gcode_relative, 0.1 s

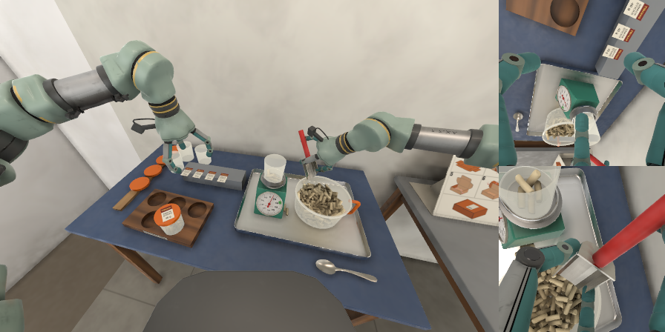R 586 -203 993, 50 43 -76, 62 -79 -4, 88, tips 0 -11 147, 67 40 145, -53 42 145. L 514 180 1069, 16 -7 -98, 80 60 9, 96, tips 0 56 146, 48 -28 146, -49 -28 146. Base. Head 0 40. Camera 111 0 1369, 76 0 -65, 0 -100 0

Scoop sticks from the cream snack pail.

T1 G91 G1 X0.4 Y-1.6 Z-1.6 A0.6 B-1.0 C0.7 S73.7
T2 G91 G1 X0.0 Y-0.7 Z0.1 A0.0 B0.0 C0.0 S96.5
